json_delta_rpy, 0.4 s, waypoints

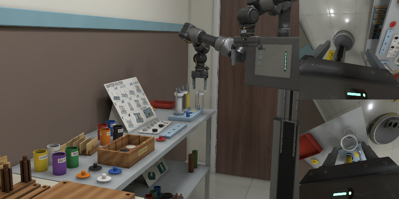R -26 -693 168, 0 1 -100, -38 93 0, 72. L 452 80 408, 0 0 -100, 26 -97 0, 110. Base. Camera 1800 1143 528, -59 -79 -17, -80 60 0

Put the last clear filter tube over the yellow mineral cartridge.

{"right": {"position": {"x": -1.1, "y": 0.8, "z": -42.7}, "rotation": {"roll": -0.4, "pitch": 0.4, "yaw": -0.3}}, "left": {"position": {"x": 0.4, "y": 0.9, "z": -0.2}}, "base": {"forward": -0.1, "left": 0.0, "turn_left": 0.0}}
